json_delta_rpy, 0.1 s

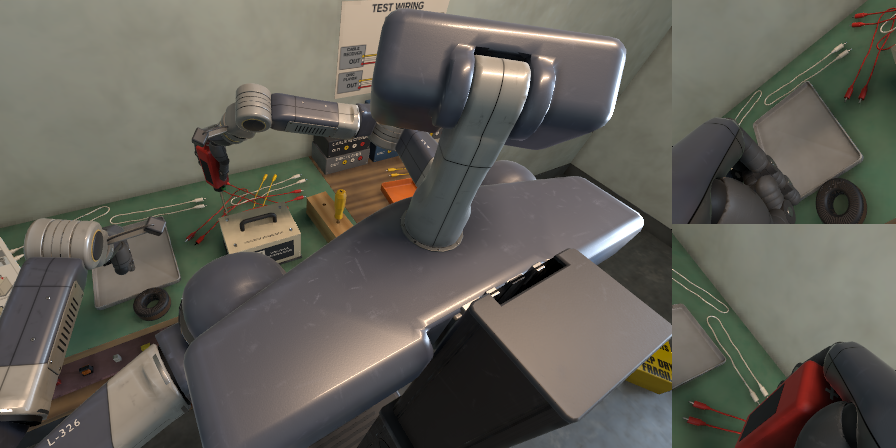R 553 149 283, 6 11 -99, 91 41 11, 36, tips 14 13 124, 22 64 127, 4 64 126, -12 55 122, -28 56 109. L 394 369 219, 0 0 -100, -100 0 0, 0, tips 21 -44 80, 18 -47 124, 6 -43 74, -10 -40 66, -22 -39 59. Base. Camera -118 230 789, 57 -38 -73, -48 -87 8

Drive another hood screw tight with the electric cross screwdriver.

{"right": {"position": {"x": -0.9, "y": 0.3, "z": 0.6}, "rotation": {"roll": 0.2, "pitch": -0.3, "yaw": 0.1}, "grip": 0.22}}
